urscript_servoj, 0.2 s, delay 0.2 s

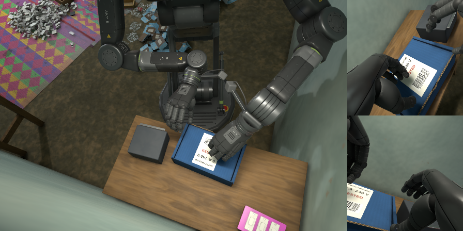R joints 39 11 -85 98 -40 -104 104, 468 -13 130, 69 -10 -72, 63 -41 66, 65, tips 14 -3 123, 21 76 126, 4 76 126, -13 77 121, -27 80 109. L joints 59 32 -62 80 76 -65 -12, 526 113 132, -15 0 -99, -61 79 9, 42, tips 14 -19 125, 21 -75 125, 4 -78 126, -12 -74 122, -28 -76 110. Torso joints 379. Base. Camera 763 60 865, -41 -13 -90, -4 99 -13
servoj([0.6870, 0.1884, -1.4782, 1.7084, -0.6920, -1.8079, 1.8210]) # right
rq_move(83) # right
set_thumb([0.014, -0.003, 0.123]) # right
set_index([0.021, 0.076, 0.126]) # right
set_middle([0.004, 0.076, 0.126]) # right
set_ring([-0.013, 0.077, 0.121]) # right
set_little([-0.027, 0.080, 0.109]) # right
servoj([1.0259, 0.5669, -1.0825, 1.4013, 1.3186, -1.1312, -0.2087]) # left
rq_move(144) # left
set_thumb([0.014, -0.019, 0.125]) # left
set_index([0.021, -0.075, 0.125]) # left
set_middle([0.004, -0.078, 0.126]) # left
set_ring([-0.012, -0.074, 0.122]) # left
set_little([-0.028, -0.076, 0.110]) # left
set_torso([0.379])
set_base([0.000, 0.000, 0.0000])

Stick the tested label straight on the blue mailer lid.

servoj([0.5221, 0.2659, -1.3804, 2.0214, -0.8831, -1.9006, 1.5118]) # right
rq_move(126) # right
set_thumb([0.015, 0.015, 0.125]) # right
set_index([0.021, 0.077, 0.126]) # right
set_middle([0.004, 0.077, 0.126]) # right
set_ring([-0.013, 0.078, 0.121]) # right
servoj([1.1267, 0.4921, -1.0245, 1.2314, 1.3006, -1.0942, -0.1512]) # left
rq_move(141) # left
set_thumb([0.015, -0.018, 0.125]) # left
set_index([0.021, -0.076, 0.125]) # left
set_middle([0.005, -0.076, 0.125]) # left
set_ring([-0.012, -0.076, 0.122]) # left
set_little([-0.028, -0.078, 0.110]) # left
set_base([0.000, 0.000, -0.0001])
